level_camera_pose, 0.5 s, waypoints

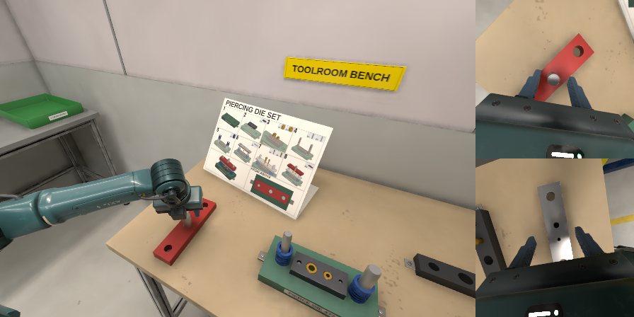R 468 464 63, 33 93 -18, -48 0 -88, 76. L -147 465 401, -4 93 36, 99 0 11, 52. Base. Camera 1388, 0 57 82, 100 0 0
R617616266533593482452500412076 L463616350496593536599500511052 B500500500

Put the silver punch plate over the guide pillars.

R618619264533593482451500413076
